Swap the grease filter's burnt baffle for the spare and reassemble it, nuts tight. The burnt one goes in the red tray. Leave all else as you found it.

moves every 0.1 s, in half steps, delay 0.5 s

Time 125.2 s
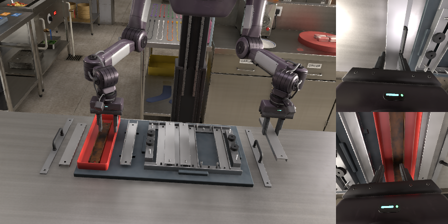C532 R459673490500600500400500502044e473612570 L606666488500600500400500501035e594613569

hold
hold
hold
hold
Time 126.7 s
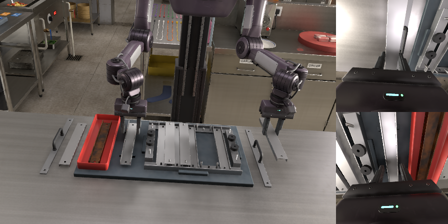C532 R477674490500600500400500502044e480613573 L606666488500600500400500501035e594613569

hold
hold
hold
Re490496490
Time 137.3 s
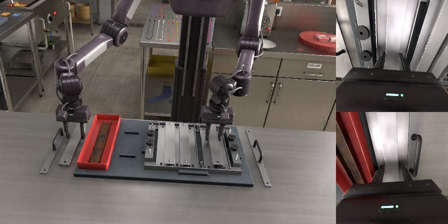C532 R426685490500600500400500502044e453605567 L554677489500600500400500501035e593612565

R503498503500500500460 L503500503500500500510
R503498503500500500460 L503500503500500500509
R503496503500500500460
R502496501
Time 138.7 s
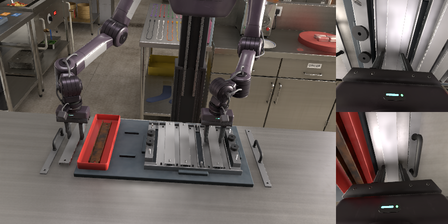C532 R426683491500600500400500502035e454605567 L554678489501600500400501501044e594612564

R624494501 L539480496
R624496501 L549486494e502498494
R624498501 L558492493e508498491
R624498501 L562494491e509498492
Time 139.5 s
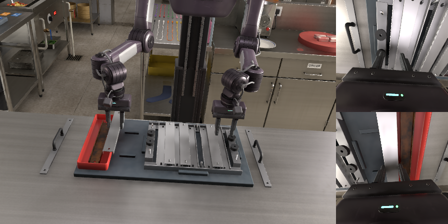C532 R467669490500600500400500502035e480613570 L565669487500600500400500501044e590613567

R622496500 L559500492
R621496501 L558504493
R621498501 L551506495
R615502502 L539508496
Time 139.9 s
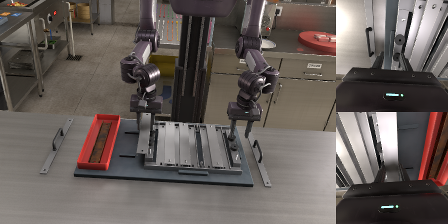C532 R494669490500600501400500502035e487614573 L578669485500600500400500501044e592613567

R602506502e519482456 L529512496
R568514502498500499500 L516512500
R534520502 L506510502
R510520503
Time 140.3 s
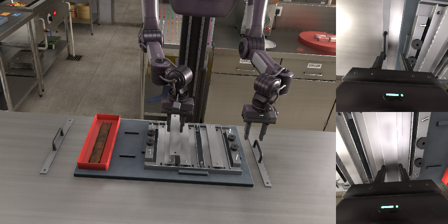C532 R518669489500600501400500502035e491613570 L590669483500600500400500501044e596612565

R499512502 L497500503
R496506502
R497504503
R499502502
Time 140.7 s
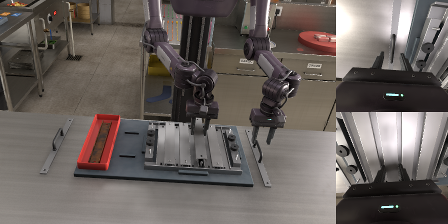C532 R541672489499600500400499502035e495609562 L597672481500600500400500501044e600612564

hold
hold
hold
hold
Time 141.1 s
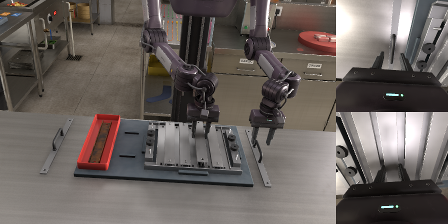C532 R542675489500600500400500502035e494609561 L597673481500600500400500501044e601612564

hold
R495498503 L493496502
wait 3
R499502502 L499512502
R499506502500498500500 L499524502
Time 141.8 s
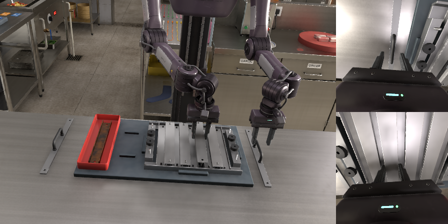C532 R542675489500600500400500502035e494609561 L597673481500600500400500501044e601612564

R499506502 L499530502
R499504502 L499532502
R497508503 L499530502
R497512503 L499524502
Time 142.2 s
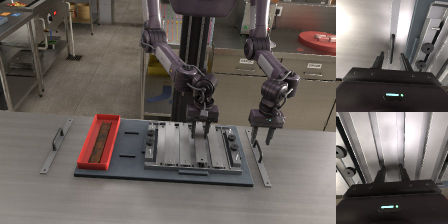C532 R541675489500600500400500502035e494609561 L596673481500600500400500501044e601612564

R499508502 L499512502
hold
hold
R497500503500500500510 L497498503499500502460
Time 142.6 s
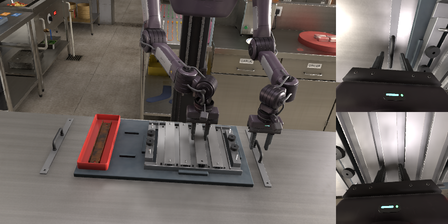C532 R541677489500600500400500501035e493609560 L596678481500600500400500501044e606611564

R497500503500500500509 L497498503499500502460
L497498503500500500460
hold
L499498502500500500464
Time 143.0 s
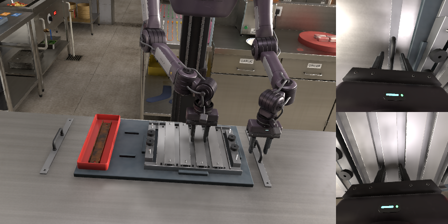C532 R541679489500600500400500501035e493608560 L596683481500600500400500501044e608611564

hold
hold
hold
Le506496489
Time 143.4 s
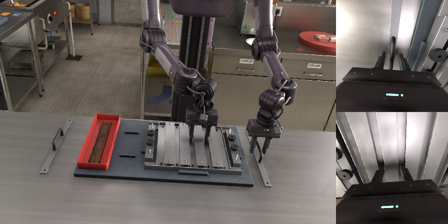C532 R541679489500600500400500501045e493609560 L596683481500600500400500501029e608611564

Le514492483
R499498502 Le521488478
Le526484475
R499494502 L499496502e522484477
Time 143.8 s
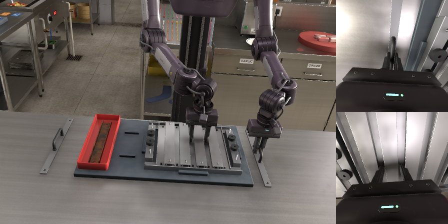C532 R541679489500600500400500501044e493609560 L596683481499600500400499501009e608611564

R499478502 L499488502e510490485
R493462502 L499478502e495498491
R470458501 L496462502500498500500e485500490
R441464503 L490452502500494500500e479498485
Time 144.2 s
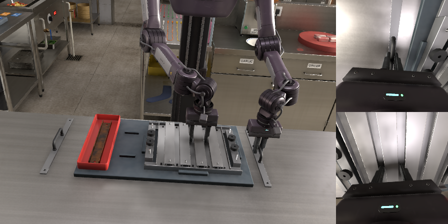C532 R541679489500600500400500501044e493609560 L596683481500600500400500501009e611610562

R408476499 L481444497498488499500
R386490496 L472442493501482498500
R378498497 L459454490501474498500
R379498496 L448468488500466500500
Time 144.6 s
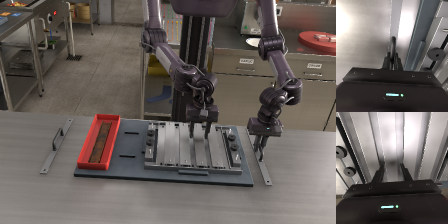C532 R540674489500600500400500501044e494609561 L596680481499600500400499501009e613608559

R379498496 L440480484500458500500
R380498497 L434488482500454500500
R380498497 L432494482500452500500
R380498497e466496482 L429494483499450502500
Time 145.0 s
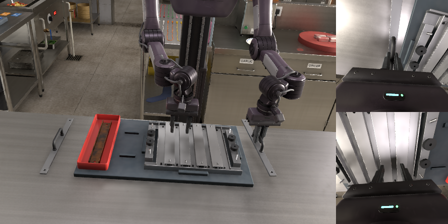C532 R519669488500600500400500501044e491612567 L592669480500600500401500490009e604608557

R382498495e461492475 L427494481497450500500
R382498495e455492476 L430494481498450499500
R380498497e448490475 L431494479500450500500
R380498497499502502500 L430494481499452502500
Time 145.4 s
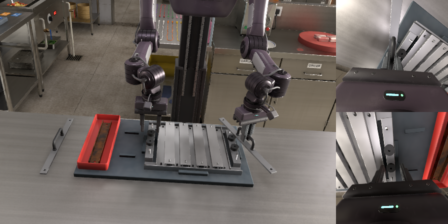C532 R492669487500600500400500501044e487613570 L579666476500600500409501458009e594608555

R382496495 L432494482499452502500
R383496497 L432494482499450502500
R382496495 L433492481499452502500
R383498497 L436494483499454502500
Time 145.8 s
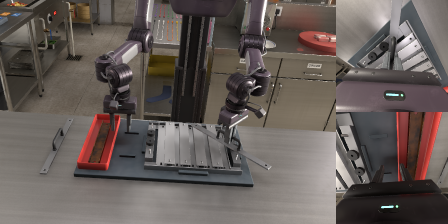C532 R465670486500600500400500501044e480612567 L563665471501600500433501426009e591606552

R388500498 L446494487500460500500
R399504500 L458494488500468500500
R428510500 L471494491499478502500
R460514501 L484498497499486502500
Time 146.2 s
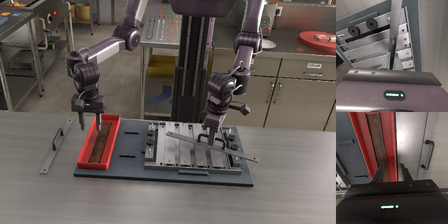C532 R439670485500600500400500502044e466608563 L547665467500600500466500406009e585603547

R487508503 L493502502
L502506504500498500500
R505496504 L505504504
L503502503
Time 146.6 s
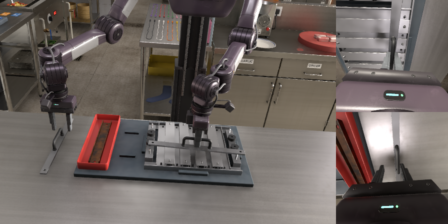C532 R414671484500600500400500502044e450599559 L535664463500600500493500400009e578597542

hold
hold
hold
hold
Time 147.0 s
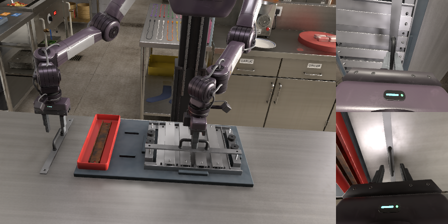C532 R411673484500600500400500502044e446597558 L533666463500600500498500400009e577596541

hold
hold
R505496504 L505496504
R507496504 L506496505
hold
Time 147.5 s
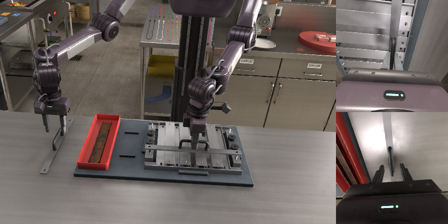C532 R411673484500600500400500502044e446597558 L533666463500600500498500400009e577595541

L505498504
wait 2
R503498503
R503502503 L502500501
R503506503 L502502501
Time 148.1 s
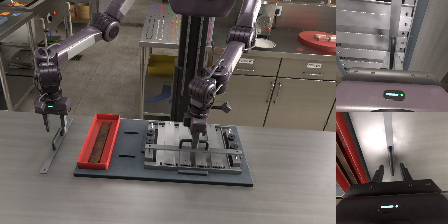C532 R411673484500600500400500502044e447597558 L534666463500600500498500400009e577596541

R502506504 L503502503
R502508504 L502502504
R503508503 L502504504
R503508503 L502504504
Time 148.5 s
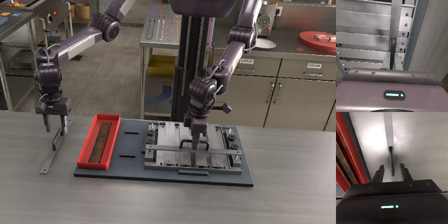C532 R412673484500600500400500502044e447597558 L534667463500600500498500400009e577596541

R502508504 L503502503
R503508505 L503502503
R505506504 L503502503
R503508503 L502502504
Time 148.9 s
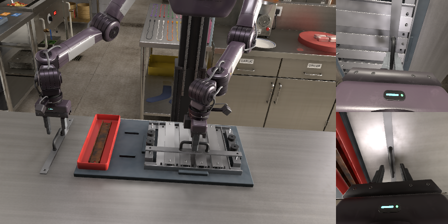C532 R411675484500600500400500502044e446597558 L534668463500600500498500400009e577595541

R503508503 L503504505
R503508503 L505504504
R503508503 L503504503
R503506503 L503502503
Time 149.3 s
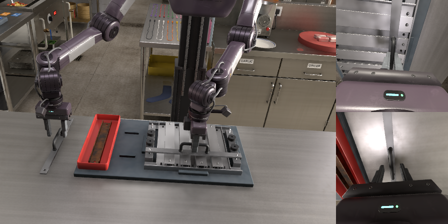C532 R411678484500600500400500502044e446596558 L534669463500600500498500400009e577595540

R503506503 L502502504
R503506503 L502502504
R502502504 L502500504
hold
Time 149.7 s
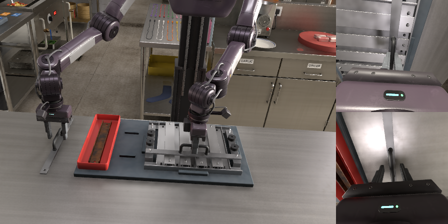C532 R411681484500600500400500502044e446596558 L534671463500600500498500400009e577595540

hold
hold
R503498503500500500460 L502500504500500500535
R503496503500500500460
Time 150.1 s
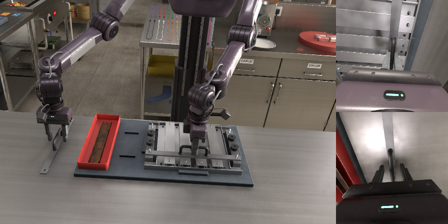C532 R411683484500600500400500502044e446596557 L534672463500600500498500400009e576594540

R503496503500500500460
R503496503500500500461
hold
hold
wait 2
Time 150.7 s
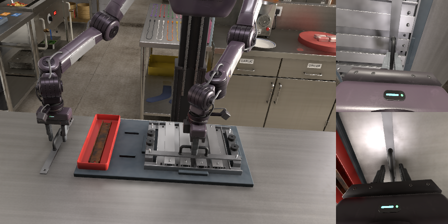C532 R411683484500600500400500502039e446595557 L534672463500600500498500400009e576594539

hold
hold
hold
Re514510499
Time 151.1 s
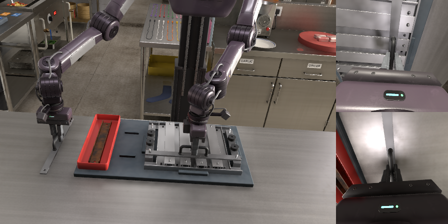C532 R411683484500600500400500502009e446595557 L534673463500600500498500400019e576594539

Re529520503 Le502490488
Re532520503
Re530514499
Re527512496
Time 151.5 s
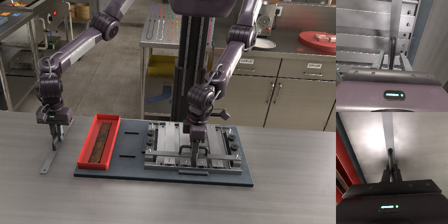C532 R411683484500600500400500502009e446596557 L534673463500600500498500400044e576594539

Re525510495
Re522506492
Re520502488
Re519500487
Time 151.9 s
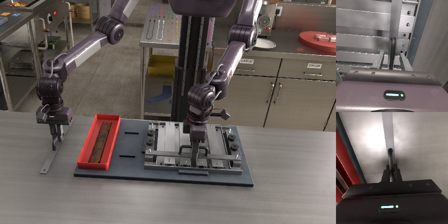C532 R411683484500600500400500502009e451600558 L534673463501600500498500400044e577594539

R504486501 L505494504
R503470503 L505486504
R513448506500494500500 L508478506499502502500
R532428508500488500500 L515468507499506502500
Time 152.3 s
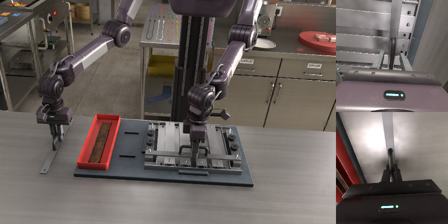C532 R411683484500600500400500502009e457603559 L534673463501600500498500400044e577593539

R561430511500480500500 L525466510500512500500
R589454514500468500500 L537470512500518500500
R607476518500462500500 L551480516500524500500
R614488519500460500500 L560486519500528500500
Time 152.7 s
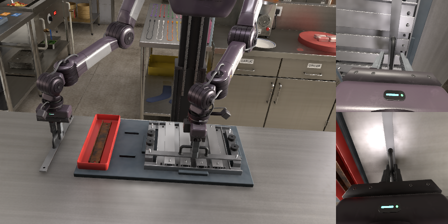C532 R412679484500600500400500501009e461604559 L534671463500600500498500400044e577594539

R617494519500458500500 L564492520500530500500
R617496519500458500500 L566496521500532500500
R616494520500458500500 L566500521501532498500
R616494520501458498500 L564500520501532498500
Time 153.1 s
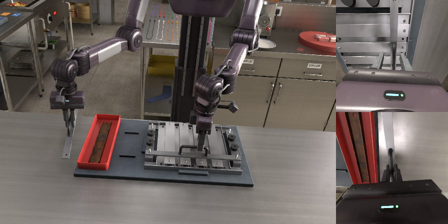C532 R427667486500600500402500482009e469610565 L540665464500600499487499401044e580599543

R616496520501458498500 L567498519500532500500
R617496519500458500500 L566498521500532500500
R616494520500458500500 L566500521500532500500
R614494519498458499500 L566500521500532500500e513504503
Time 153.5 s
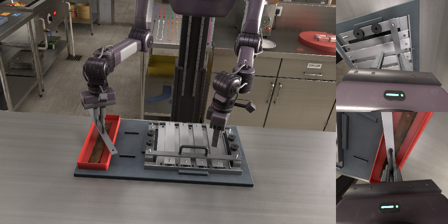C532 R449666490499600500411499455009e479614575 L553663468500600499467499406044e586604550

R614496519500458497500 L566498521501532498500e512502502
R614494519501458498500 L566498518501532498500e510502503
R616494520500458500500 L563500518500532500500
R614496519500458500500 L562502520500532500500
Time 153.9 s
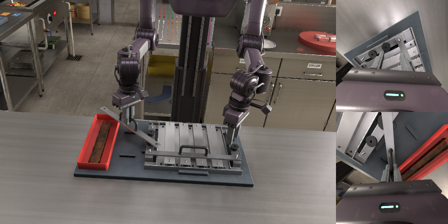C532 R475666493499600500430500429009e486615583 L567663471500600499445499417044e590608555

R612496518500460500500 L554506519501528498500
R608494517500462500500 L543512514500520500500
R589494514500468497500 L528514510500514500500
R564496511500476497500 L515514507
